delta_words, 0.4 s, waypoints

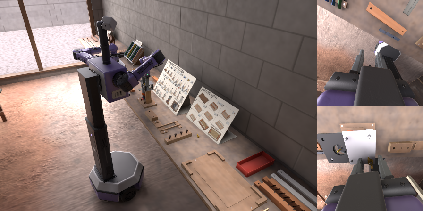R -126 890 1820, 0 100 -1, 59 0 -80, 43. L -451 878 2166, 0 100 0, 71 0 -71, 34. Base. Camera 1131, 0 52 85, 100 1 0

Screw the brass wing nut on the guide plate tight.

R right 0 close 40 L right 0 B500500500
